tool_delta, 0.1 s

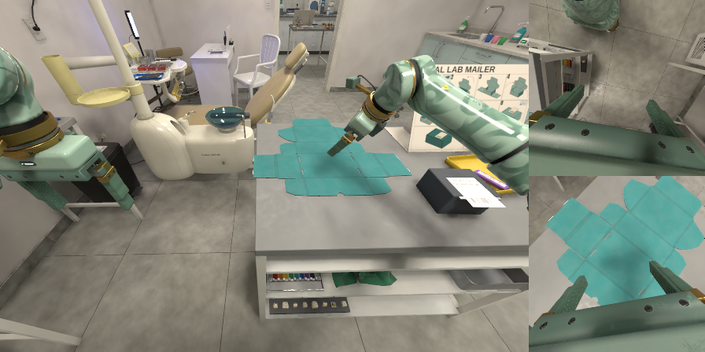R 225 308 484, -26 88 39, 61 -16 78, 110. L -300 264 216, 0 100 1, -100 0 0, 110. Base. Head 0 43. Camera 1294, 0 68 73, 100 0 0

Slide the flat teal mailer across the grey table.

R438554505488498546500 L500500500 B500500500
